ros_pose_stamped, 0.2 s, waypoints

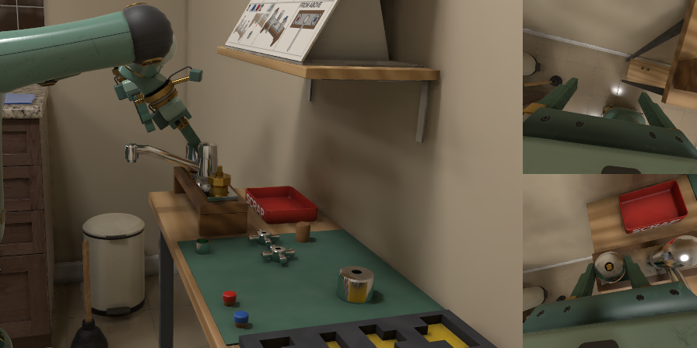R 551 53 112, 57 1 -82, 0 -100 0, 51. L 473 309 120, 34 0 -94, 0 -100 0, 110. Base. Camera 298 -1183 385, 30 92 -25, 95 -30 4
right_pose: {position: {x: 0.5511, y: 0.0529, z: 0.1125}, orientation: {x: -0.954, y: -0.001, z: -0.300, w: 0.003}}
right_gripper: {position: 0.0507}
left_pose: {position: {x: 0.4732, y: 0.3086, z: 0.1196}, orientation: {x: 0.985, y: -0.002, z: 0.174, w: 0.002}}
left_gripper: {position: 0.1100}
base: {forward: 0.0000, left: 0.0000, turn_left: 0.000}

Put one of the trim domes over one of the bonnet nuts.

right_pose: {position: {x: 0.5508, y: 0.0537, z: 0.1070}, orientation: {x: -0.954, y: -0.001, z: -0.300, w: 0.003}}
right_gripper: {position: 0.0407}
left_pose: {position: {x: 0.4732, y: 0.3084, z: 0.1197}, orientation: {x: 0.985, y: -0.002, z: 0.174, w: 0.001}}
base: {forward: -0.0001, left: 0.0000, turn_left: 0.000}
